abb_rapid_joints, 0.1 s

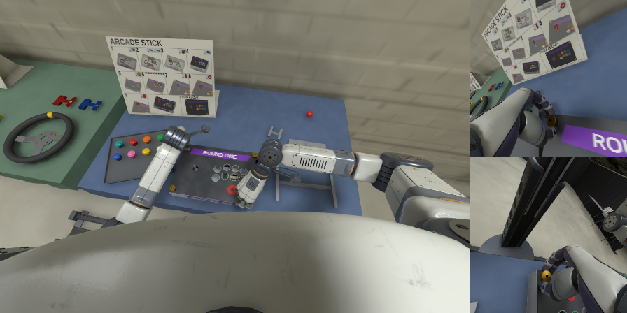R joints 41 39 -82 111 83 -70 -77, 276 -69 78, 0 0 -100, -77 64 0, 18, tips 14 31 125, 24 63 126, 6 64 125, -10 41 66, -21 39 59. L joints 10 16 -26 102 -9 -80 50, 531 193 78, 0 0 -100, -92 -39 0, 22, tips 15 -28 124, 23 -63 125, 6 -65 125, -10 -40 66, -21 -39 59. Torso joints 776. Base. Head -3 62. Camera 115 -3 728, 47 -2 -88, -5 -100 0
T_ROB_R: MoveAbsJ [41.4,38.6,-81.6,110.8,83.2,-70.4,-76.6], vmax, fine, tool0;
T_ROB_R: g_MoveTo 18.2;
T_ROB_R: Set_thumb [14.5,30.7,124.6];
T_ROB_R: Set_index [24.0,63.4,125.6];
T_ROB_R: Set_middle [6.1,64.4,125.4];
T_ROB_R: Set_ring [-10.0,40.6,65.8];
T_ROB_R: Set_little [-21.4,39.3,59.5];
T_ROB_L: MoveAbsJ [10.5,16.0,-25.5,101.7,-9.0,-79.7,50.4], vmax, fine, tool0;
T_ROB_L: g_MoveTo 21.8;
T_ROB_L: Set_thumb [15.1,-27.6,124.4];
T_ROB_L: Set_index [23.4,-63.4,125.0];
T_ROB_L: Set_middle [6.4,-65.4,125.1];
T_ROB_L: Set_ring [-10.2,-39.9,66.1];
T_ROB_L: Set_little [-21.4,-39.3,59.4];
Set_torso [775.5];
Set_base [0.0,0.0,0.0];
Set_head [-2.9,61.9];

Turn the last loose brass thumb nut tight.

T_ROB_R: MoveAbsJ [34.0,45.7,-77.4,117.9,71.9,-56.6,-52.6], vmax, fine, tool0;
T_ROB_R: g_MoveTo 2.3;
T_ROB_R: Set_thumb [15.8,45.4,120.0];
T_ROB_R: Set_index [22.6,56.6,123.1];
T_ROB_R: Set_middle [6.1,56.7,122.2];
T_ROB_R: Set_ring [-10.0,40.5,63.2];
T_ROB_R: Set_little [-20.4,39.3,56.5];
T_ROB_L: MoveAbsJ [11.8,27.6,-28.4,102.8,12.7,-66.1,29.7], vmax, fine, tool0;
T_ROB_L: g_MoveTo 18.1;
T_ROB_L: Set_thumb [15.0,-32.6,123.4];
T_ROB_L: Set_index [23.4,-64.4,125.0];
T_ROB_L: Set_middle [6.4,-63.4,125.1];
T_ROB_L: Set_ring [-10.3,-40.0,66.2];
T_ROB_L: Set_little [-21.2,-38.5,59.3];
Set_base [0.0,-0.1,0.0];
